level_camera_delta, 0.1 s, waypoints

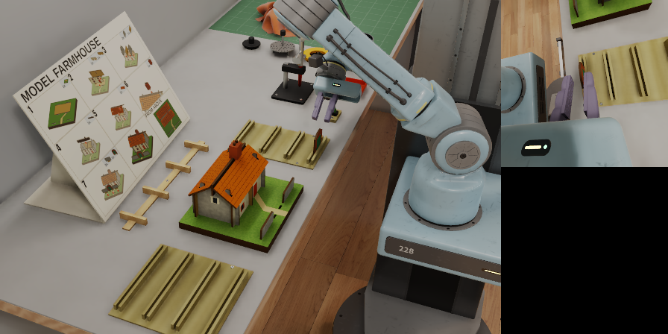R 152 749 1245, -32 57 -75, -92 0 39, 17. Base. Camera 838, 0 58 81, 100 0 0

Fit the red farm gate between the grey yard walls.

R500515490500500499500 B501500500
